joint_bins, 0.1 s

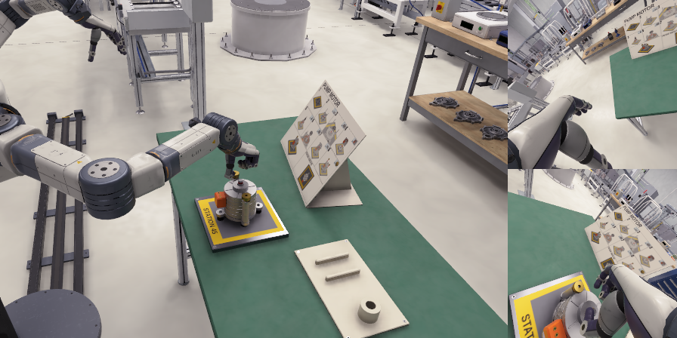R joints 98 80 -97 90 91 -54 0, 565 -489 1015, -1 0 -100, 99 17 -1, 23, tips 16 20 106, 17 73 107, 6 44 74, -10 40 66, -22 39 59. L joints 116 34 -79 110 83 -98 74, 496 85 1226, 0 0 -100, -100 0 0, 96, tips 15 12 123, 21 -106 124, 4 -106 125, -13 -107 122, -28 -104 102. Torso joints 696. Camera -127 -1220 1714, 60 58 -56, 71 -70 4

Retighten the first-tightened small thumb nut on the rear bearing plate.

123 124 130 123 140 129 107 62 128 128 128 128 128 128 128 128 128 128 128 128 128 128 128 128 128 128 128 128 128 128 255 128 128 128 128 128 128 128 128 128 128 128 128 128 128 128 128
